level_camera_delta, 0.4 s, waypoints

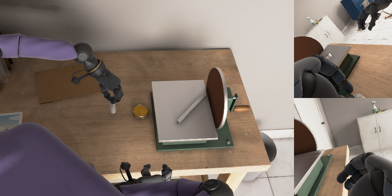R 84 1022 499, 14 57 81, 99 0 -16, 37, tips 17 14 106, 26 66 107, 7 66 107. L -78 960 741, 5 100 -2, -94 6 35, 2, tips 17 -30 106, 26 -48 106, 7 -48 106. Camera 1104, 4 79 61, 100 -5 0

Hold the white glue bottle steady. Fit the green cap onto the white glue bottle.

R502497495500500500501t500500500i500500500m500500500 L432501574500478500498t500486496i500509496m500505498
